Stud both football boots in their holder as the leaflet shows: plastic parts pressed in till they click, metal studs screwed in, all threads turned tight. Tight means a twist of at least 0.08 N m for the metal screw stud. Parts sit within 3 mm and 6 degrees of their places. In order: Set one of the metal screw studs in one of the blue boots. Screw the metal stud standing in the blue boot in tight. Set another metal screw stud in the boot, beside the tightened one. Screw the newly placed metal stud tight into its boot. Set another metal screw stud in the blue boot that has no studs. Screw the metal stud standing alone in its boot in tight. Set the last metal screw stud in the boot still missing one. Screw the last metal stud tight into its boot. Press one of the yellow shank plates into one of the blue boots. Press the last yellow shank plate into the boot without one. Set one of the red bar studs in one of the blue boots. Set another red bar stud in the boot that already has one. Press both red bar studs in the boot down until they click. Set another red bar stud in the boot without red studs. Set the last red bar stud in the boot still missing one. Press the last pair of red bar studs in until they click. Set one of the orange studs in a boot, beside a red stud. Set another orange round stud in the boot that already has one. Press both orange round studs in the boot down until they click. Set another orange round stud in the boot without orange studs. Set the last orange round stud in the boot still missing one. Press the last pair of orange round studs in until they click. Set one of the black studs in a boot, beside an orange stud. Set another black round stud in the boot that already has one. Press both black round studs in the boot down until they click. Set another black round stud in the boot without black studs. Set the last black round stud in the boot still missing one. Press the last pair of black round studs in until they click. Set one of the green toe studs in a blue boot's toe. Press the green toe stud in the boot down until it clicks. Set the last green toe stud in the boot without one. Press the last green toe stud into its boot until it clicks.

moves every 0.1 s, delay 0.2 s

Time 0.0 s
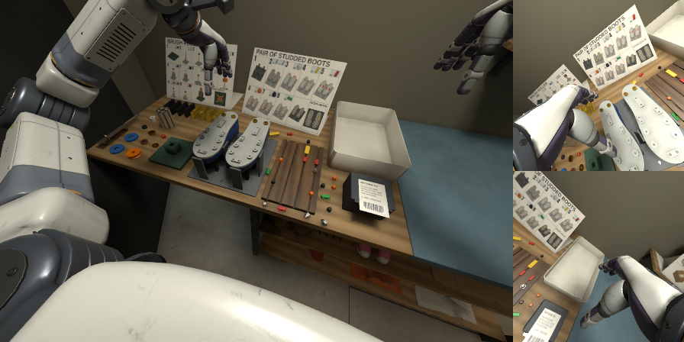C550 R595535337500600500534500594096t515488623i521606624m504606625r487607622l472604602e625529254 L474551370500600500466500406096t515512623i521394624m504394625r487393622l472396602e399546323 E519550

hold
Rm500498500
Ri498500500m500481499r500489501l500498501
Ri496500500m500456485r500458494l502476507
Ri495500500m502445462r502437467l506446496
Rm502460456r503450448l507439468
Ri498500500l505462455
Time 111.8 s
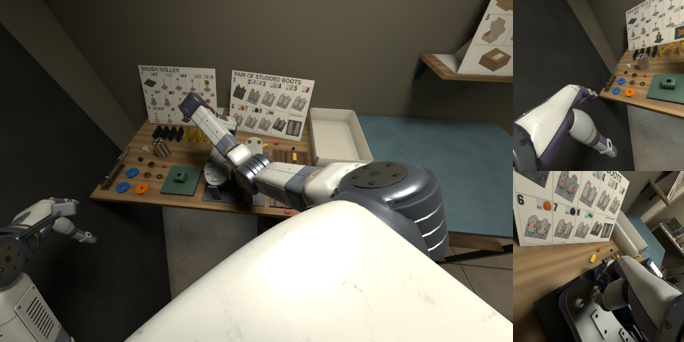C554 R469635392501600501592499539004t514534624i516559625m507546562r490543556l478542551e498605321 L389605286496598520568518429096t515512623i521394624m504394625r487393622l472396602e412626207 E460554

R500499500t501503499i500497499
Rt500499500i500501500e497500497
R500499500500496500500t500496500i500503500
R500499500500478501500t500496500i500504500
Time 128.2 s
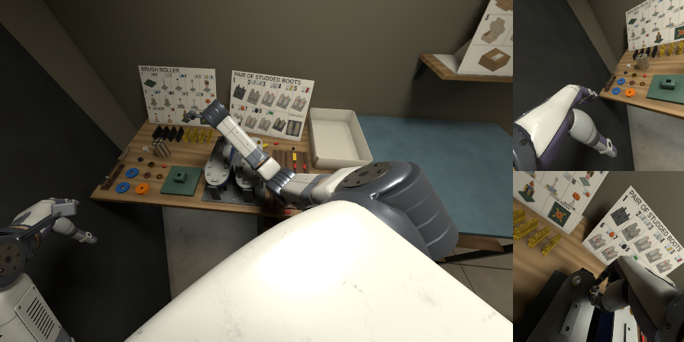C554 R468635392501600500510500600011t514528625i515565625m507544569r490540563l478539556e521619318 L389605286496598520568518429096t515512623i521394624m504394625r487393622l472396602e412626207 E460554

R500499501499446501500m500500502r500500502l500500501e543487519
R500500500499446501500m500500502r500500502l500500501
R501500501499446502500m500500502
R500499501499445502500m500500502
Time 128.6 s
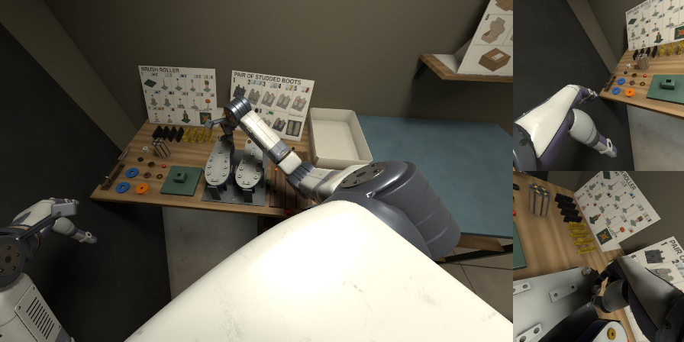C554 R468635392502600500441501581011t514528625i515565625m506543571r490540565l479539559e539617323 L389605286496598520568518429096t515512623i521394624m504394625r487393622l472396602e412626207 E460554

R500499501499446502500m500500502
R499499501498446501500
R500499501498446501500m500501502
R500499501499445501500
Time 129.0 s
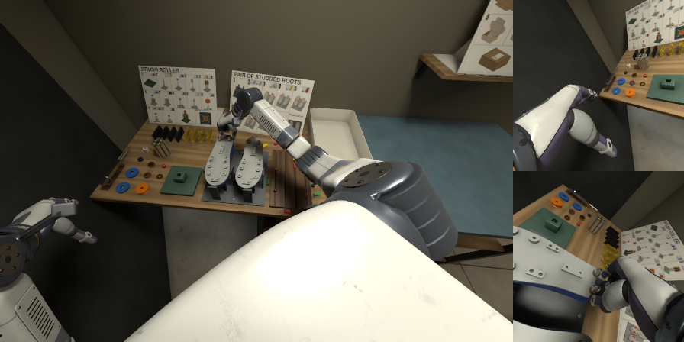C554 R468635392501600501402501521011t514528625i515565625m506543573r490540566l479539560e546609331 L389605286496598520568518429096t515512623i521394624m504394625r487393622l472396602e412626207 E460554

R500499500499449501500
R499499500499466501500
hold
R500499500500497500500
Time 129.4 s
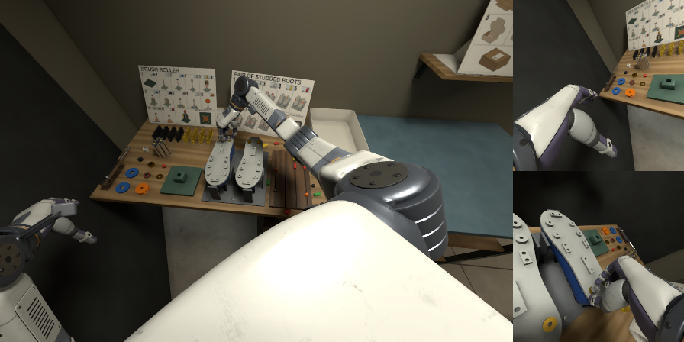C554 R468635392500600500412500453011t514528625i515565625m507544575r490540566l479539560e535597341 L389605286496598520568518429096t515512623i521394624m504394625r487393622l472396602e412626206 E460554

R501499500
hold
hold
R500501500t501507499i501495500
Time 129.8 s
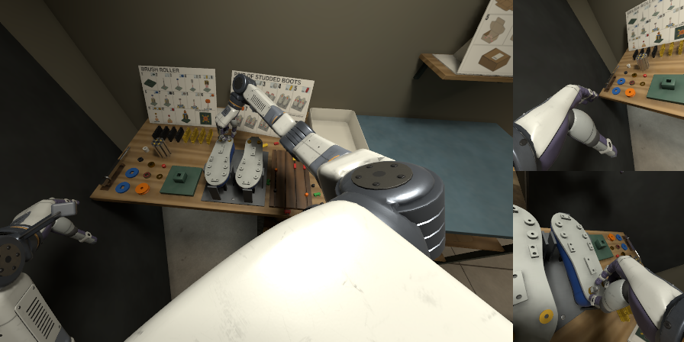C554 R468634392500600500415500447011t514528625i515565625m507544575r490540566l479539560e532594343 L389605286496598520568518429096t515512623i521394624m504394625r487393622l472396602e412626207 E460554

R500502500
R500502500i500495500
R500502500500503500500t500499500i500495500
R500502500500520500500t500503499i500496499m500500499
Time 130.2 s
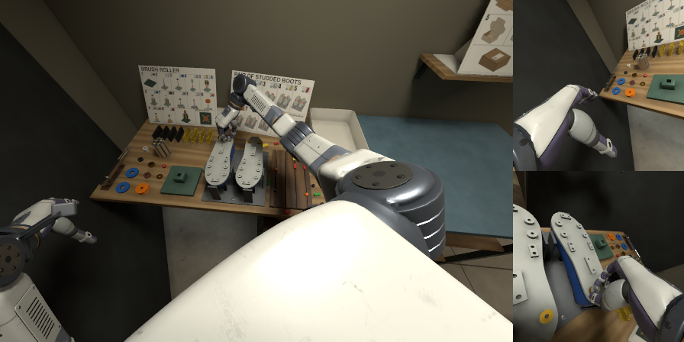C554 R468635392500600500415500447005t515533624i516561626m506544575r490540566l479539560e532594343 L389605286496598520568518429096t515512623i521394624m504394625r487393622l472396602e412626207 E460554

R500502501500539499500t501508498i501493498m500500497r500501498l500500498
R501501500500551500500t501513496i501491496r500500497l501500497e534534477
R501501500501555500500m500500497r500500497
R500501500501555500500t502513497i502490497m500500497r500500497l501501497
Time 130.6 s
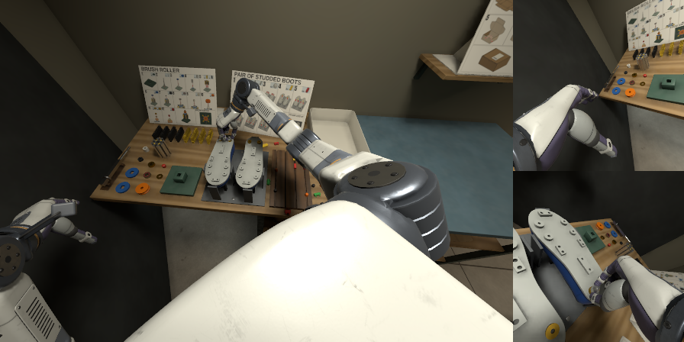C554 R468635392501600499403501478004t515532624i516559625m507544573r490541565l478539559e538599340 L389605286496598520568518429096t515512623i521394624m504394625r487393622l472396602e412626207 E460554

R499500500501555500500t502511497i502489497m500500497r500500497
R499500500501554500500m500500497r500500497l500500498e500523477
R499501500501554500500m500500497r500500497l500500498
R499501500500555500500
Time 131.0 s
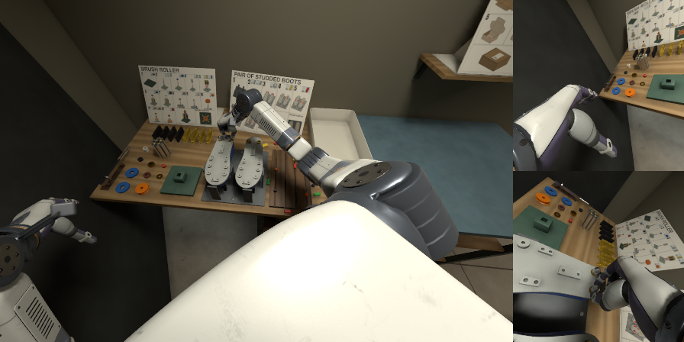C554 R468635392501600500413501549003t514534624i516560626m507544569r490540561l479540555e547609331 L389605286496598520568518429096t515512623i521394624m504394625r487393622l472396602e412626207 E460554

R499501500500555500500m500500497r500501497l500501498
R499501500501555500500
R499501500501554499500m500500497l500501498
R500501500500554499500
